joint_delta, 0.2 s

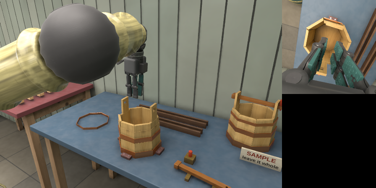R joints 122 49 64 104 113 83 -61, 716 -242 257, -3 6 -100, 94 34 -1, 19. Torso joints 592. Camera 273 -903 563, 54 75 -37, 80 -59 -3

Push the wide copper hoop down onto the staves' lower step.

R522433486537459503588500
